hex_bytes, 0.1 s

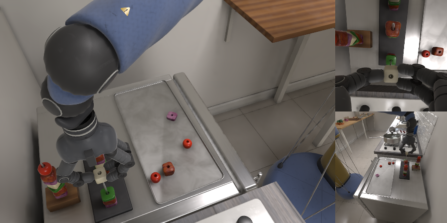R -157 549 299, 0 100 0, 94 0 35, 22, tips 0 -24 158, 15 21 160, -15 21 160. Camera 1548, -1 74 67, 100 1 0

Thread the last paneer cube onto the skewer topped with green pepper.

8078008DD800800800F35800800800800800800800800800
